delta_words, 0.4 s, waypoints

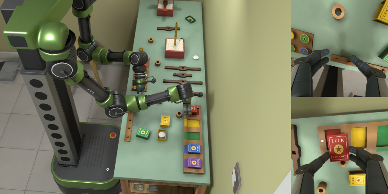R 229 1431 1094, 16 99 -2, -6 -1 -100, 43, tips 0 -31 146, 12 29 146, -12 29 146. L -30 1416 1165, 0 100 0, 10 0 -99, 52, tips 0 35 145, 12 -34 147, -12 -34 147. Base. Camera 2259, 0 77 63, 100 0 0

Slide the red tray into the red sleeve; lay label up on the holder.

R right 19 down 3 away 16 cw 1 close 14t500510498i500492499m500493499 L right 0 tipaway 0 close 1t500500500i500500500m500500500 B500500500
